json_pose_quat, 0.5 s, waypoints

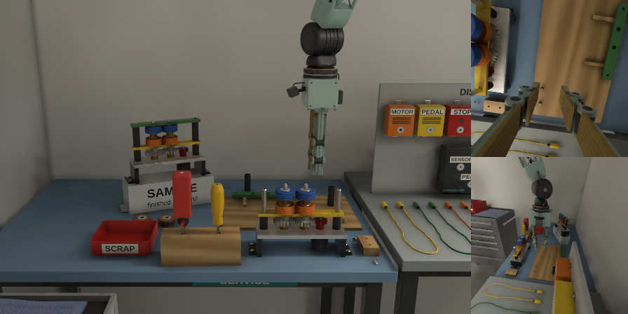R 800 5 150, -1 1 -100, 87 -49 -1, 41. Camera -236 840 563, 84 -47 -29, -49 -87 0
{"arm": {"position": [0.800, 0.005, 0.150], "rotation": [0.006, -0.863, -0.505, 0.001], "gripper": 0.041}}

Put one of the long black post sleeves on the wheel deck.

{"arm": {"position": [0.864, -0.111, 0.084], "rotation": [-0.002, -0.863, -0.505, -0.001]}}
